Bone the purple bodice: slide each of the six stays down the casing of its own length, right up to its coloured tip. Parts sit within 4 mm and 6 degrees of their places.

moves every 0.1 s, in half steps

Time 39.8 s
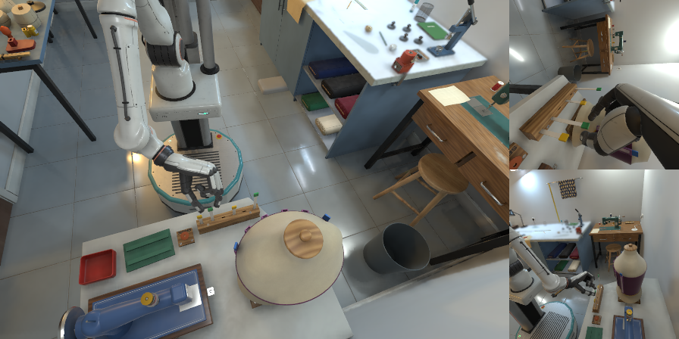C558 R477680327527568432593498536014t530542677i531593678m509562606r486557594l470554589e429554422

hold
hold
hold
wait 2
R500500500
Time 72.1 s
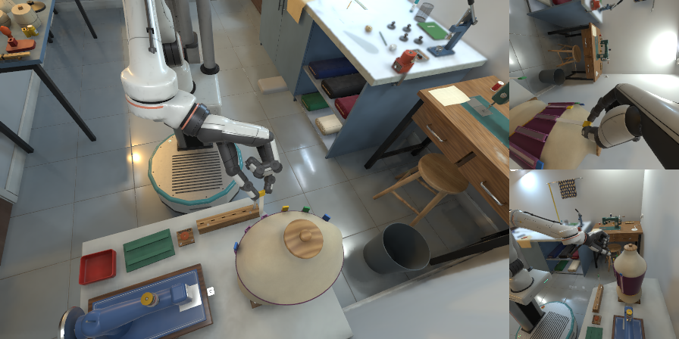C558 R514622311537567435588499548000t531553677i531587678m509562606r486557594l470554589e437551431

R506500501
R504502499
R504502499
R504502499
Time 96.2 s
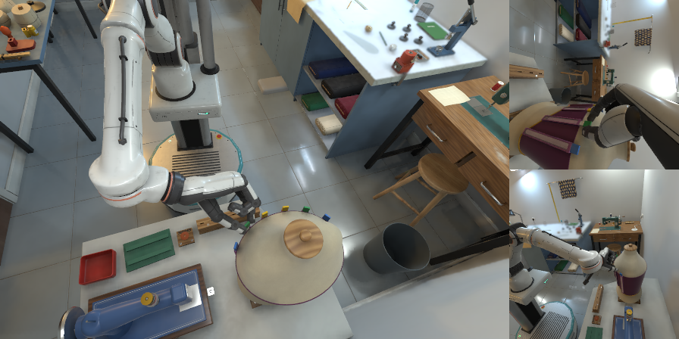C558 R506645299557567452565499576000t530554677i531588678m509562606r486557594l470554589e437569401

R499514504
hold
R497498503
hold
Rt504494500i500503500
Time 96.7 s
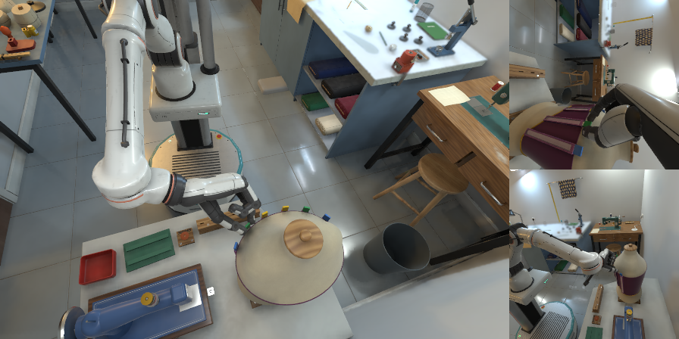C558 R506646299557567452565499576000t530554677i531588678m509562606r486557594l470554589e437570401

Rt507496499
Rt508497499i499503500
Rt502495500i500504500
Rt495493500i499503500
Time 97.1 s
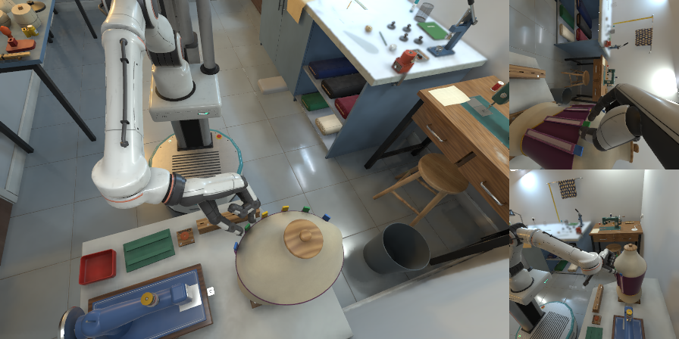C558 R506646299557567452565499576008t537548677i531593678m509562606r486557594l470554589e437570401

Rt493493500
Rt494495500
hold
hold
hold
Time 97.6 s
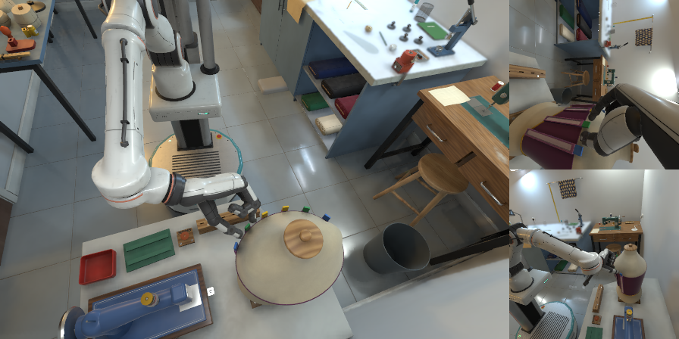C558 R506646299557567452565499576015t530542677i530593678m509562606r486557594l470554589e437570401

R485480514
R469462528
R454444541
R447438545
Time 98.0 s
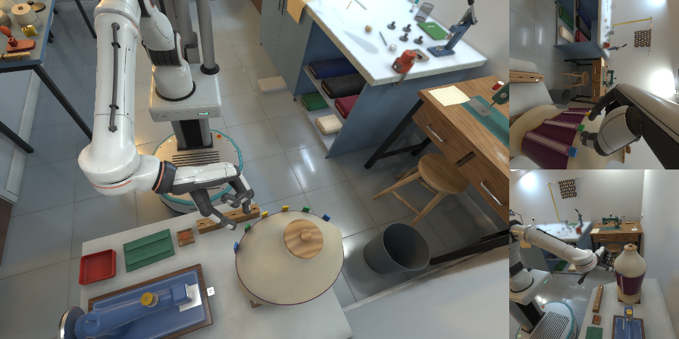C558 R501639304557567452565500576015t530542677i530593678m509562606r486557594l470554589e434564407

R445434547
R447438545
R458450538
R467462528
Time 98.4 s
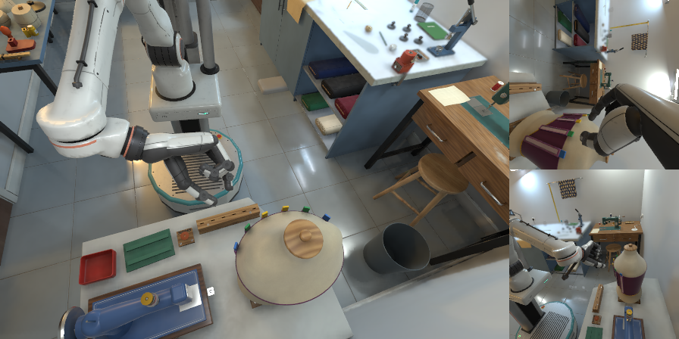C558 R491628312557567451565500576015t530542677i530593678m509562606r486557594l470554589e430557418

R483480514
hold
hold
R500500502
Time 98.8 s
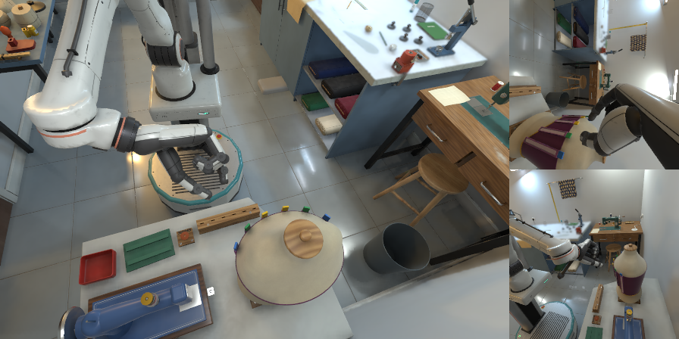C558 R488624315557567452565499576015t530542677i530594678m509562606r486557594l470554589e429556419

hold
hold
hold
hold
